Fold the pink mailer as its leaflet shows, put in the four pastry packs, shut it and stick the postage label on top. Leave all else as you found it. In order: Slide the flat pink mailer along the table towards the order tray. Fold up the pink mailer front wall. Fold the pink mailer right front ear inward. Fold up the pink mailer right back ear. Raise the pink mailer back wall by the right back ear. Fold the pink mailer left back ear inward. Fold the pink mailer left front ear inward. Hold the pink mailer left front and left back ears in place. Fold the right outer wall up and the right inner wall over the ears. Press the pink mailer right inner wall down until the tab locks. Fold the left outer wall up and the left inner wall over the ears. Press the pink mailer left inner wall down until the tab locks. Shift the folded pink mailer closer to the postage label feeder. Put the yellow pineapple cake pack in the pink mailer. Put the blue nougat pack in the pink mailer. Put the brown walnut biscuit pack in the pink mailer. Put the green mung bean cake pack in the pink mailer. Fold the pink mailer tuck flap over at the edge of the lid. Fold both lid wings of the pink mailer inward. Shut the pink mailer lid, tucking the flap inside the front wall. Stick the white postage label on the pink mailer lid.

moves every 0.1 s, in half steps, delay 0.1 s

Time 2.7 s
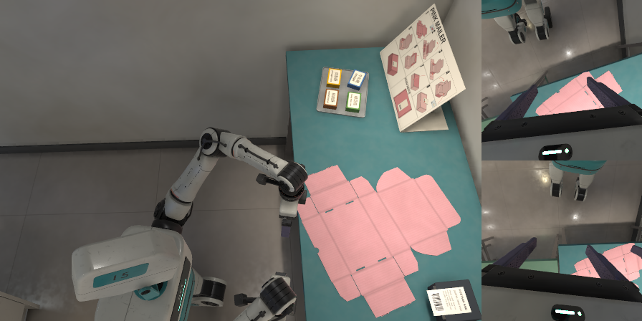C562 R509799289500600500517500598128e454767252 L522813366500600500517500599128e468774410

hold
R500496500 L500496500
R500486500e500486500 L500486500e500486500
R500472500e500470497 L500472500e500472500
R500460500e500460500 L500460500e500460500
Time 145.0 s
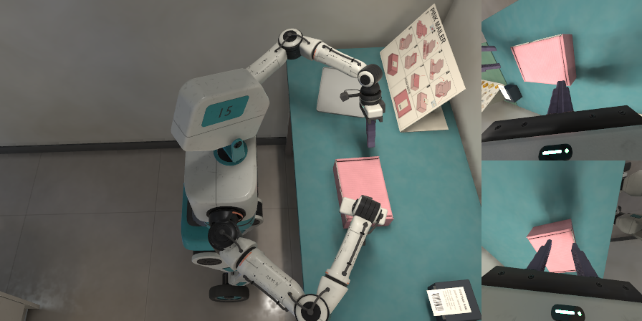C562 R583829367513590541409494541052e526788281 L594828438513589456497544590000e526776516

R544486394551546525500 L402470532514500505500
R545486392551546525495 L426478524513502504500
R545488392552546523500 L461490513
R544488394552546523496 L486498503
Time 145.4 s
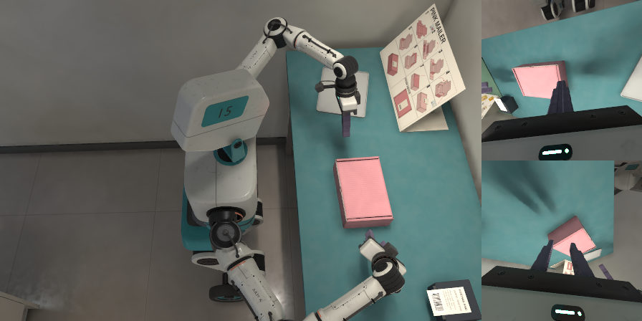C562 R593825344516571568432458560043e512795272 L575821444511593466497534594000e518773521

R544486394552546523500 L497502500500500503500
R544484394552546523496e473512488
R544486391552548523500e478510491
R545486392552548523496e486516495
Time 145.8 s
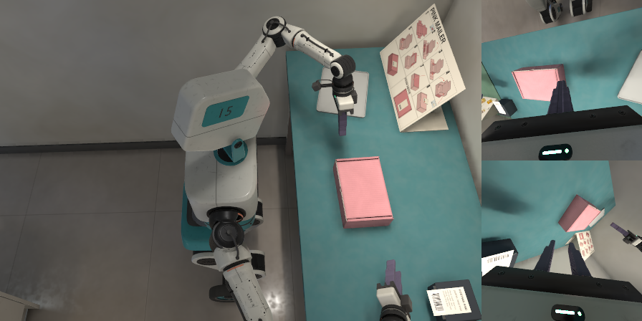C562 R603822320533545583464425555035e505798269 L574822444510594466496534594000e518773521

R544486394553546525500e494528500
R544486396553546525500e496542504
R540494404552546523500e487540502
R534508417548544522500e484540499
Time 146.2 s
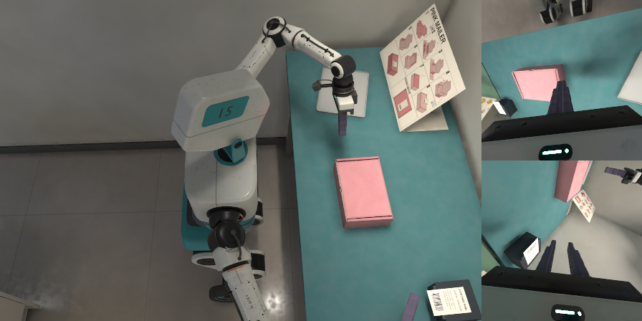C562 R612819297556520581495404527031e504806269 L574822444510594466496534594000e518773521

R528544444530528514500e502550513 L500500500
R524582471512512505500e528560529
R531592504503504500500e543562539
R537580531e543556542
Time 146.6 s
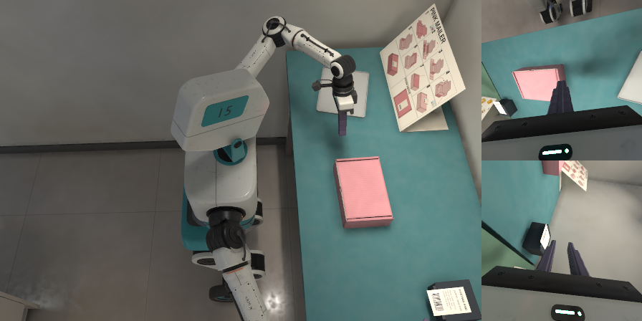C562 R618831287568511573507401508031e508818275 L574822444510594466496534594000e518773521

R537562540e540544542
R531546534e535532535
R519526520e523518522
hold
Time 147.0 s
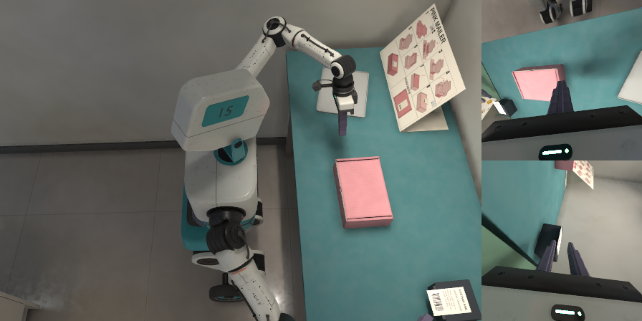C562 R625844294568510573507401508031e515825282 L574822444510594466496534594000e518773521

hold
hold
hold
hold
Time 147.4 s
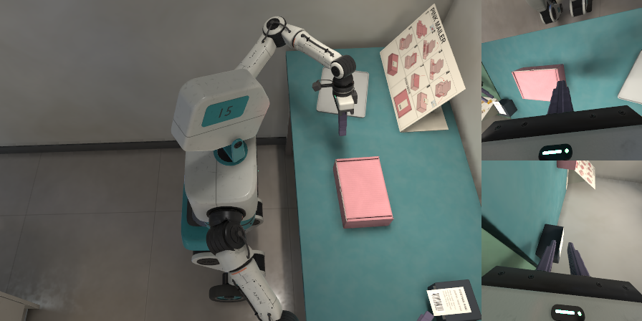C562 R626844295568511573507401508031e515825282 L574822444510594466496534594000e518773521

hold
R501498501
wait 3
R513502512
R525504526
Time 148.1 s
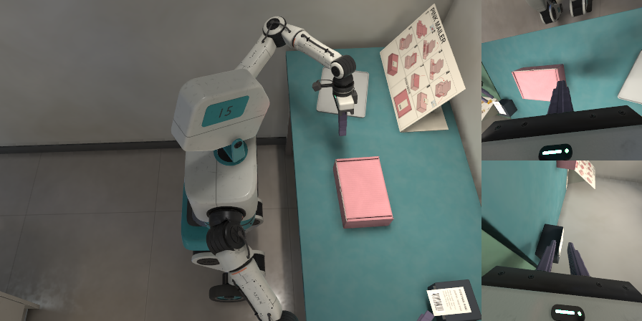C562 R627844296568511573507401508031e516825283 L574822444510594466496534594000e518773521

R531506534500498500500
R529506530
R519504520
hold
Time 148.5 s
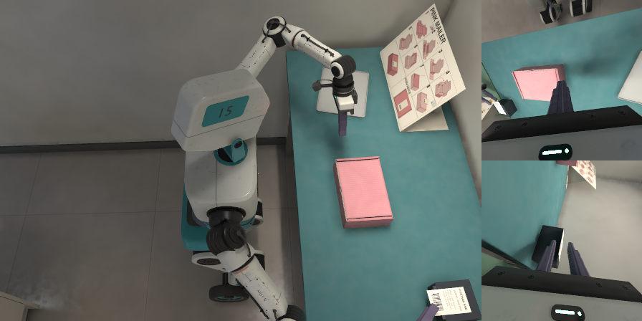C562 R632845302567510573507401508031e522825287 L574822444510594466496534594000e518773521

hold
R500498497500500500469
hold
R500500500
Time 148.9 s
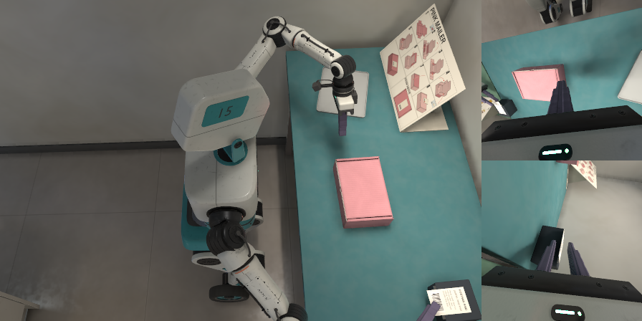C562 R633845302567510573507401508030e522825287 L574822444510594466496534594000e518773521

hold
hold
hold
R500498500
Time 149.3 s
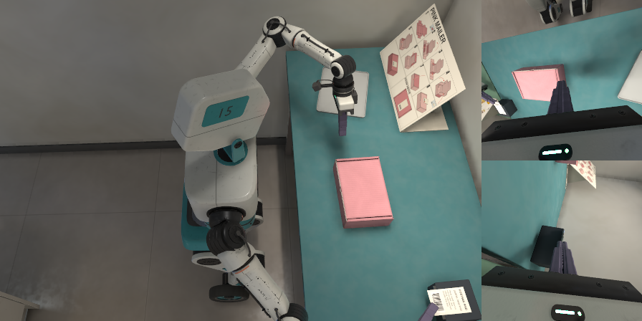C562 R633845302567510573507400507000e522825287 L574822444510594466496534594000e518773521

R494484500
R486466498
R469446496
R456434495
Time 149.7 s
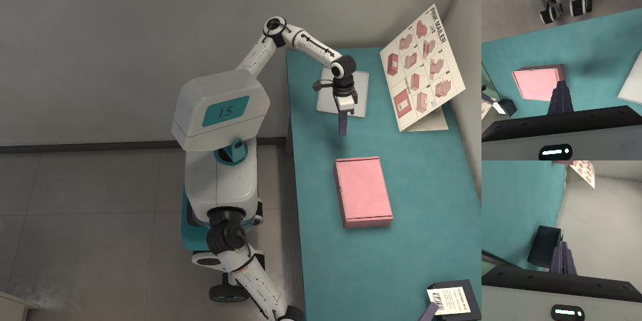C562 R631840302567510573507401508000e515825282 L574822444510594466496534594000e518773521

R450434495500500500500e429480450
R453442498
R469464501
hold
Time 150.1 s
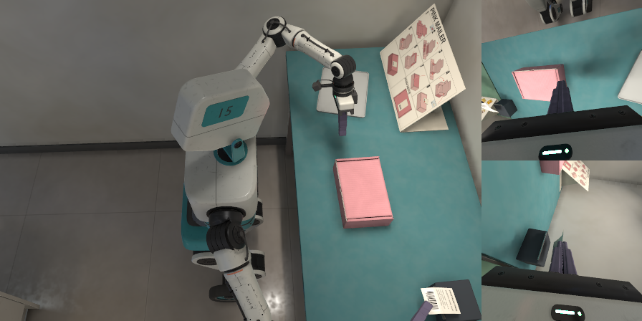C562 R620826301568511573507401508000e503821274 L574822444510594466496534594000e518773521

hold
hold
R490500526e483512498 L505500494
R477502558e460518493 L512500487e512490487
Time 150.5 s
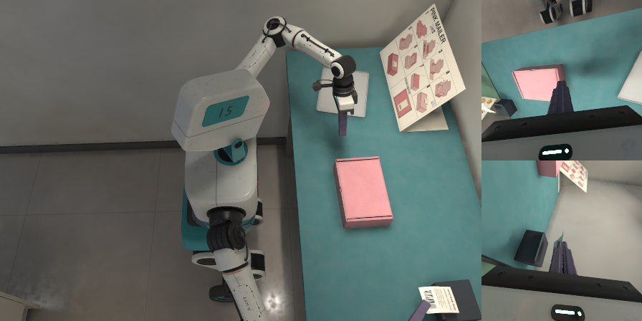C562 R620826301567511573507401508000e501822273 L574822444510594466496534594000e519773521

R465504585e444510487 L520500475
R457502602501502501500e443512491 L528498466
R453502609e447510492 L534500460
R453502612500500500500e459498492 L538500456
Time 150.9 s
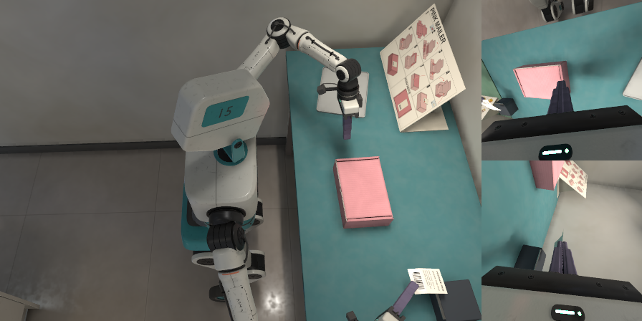C562 R611827323568511572508401507000e489824271 L581821437510594466496534594000e525770515

R452502614499500501500e471488490 L539500455
R452502614e483480489 L539500455
R452502614e495472487 L539500455
R456502606500500500500e512460487 L538500456
